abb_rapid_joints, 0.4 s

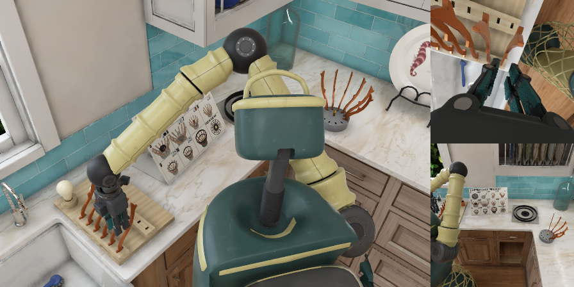R joints 136 -16 76 110 -50 -56 162, 328 353 168, 1 -1 -100, -82 -58 0, 22. Torso joints 673. Base. Camera -445 257 1143, 72 -19 -66, -24 -97 1
MoveAbsJ [135.9,-16.0,76.2,109.5,-50.1,-56.1,161.7], vmax, fine, tool0;
g_MoveTo 22.0;
Set_torso [673.3];
Set_base [0.0,0.0,0.0];

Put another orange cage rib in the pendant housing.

MoveAbsJ [135.0,-16.0,76.0,109.7,-51.0,-55.6,162.4], vmax, fine, tool0;
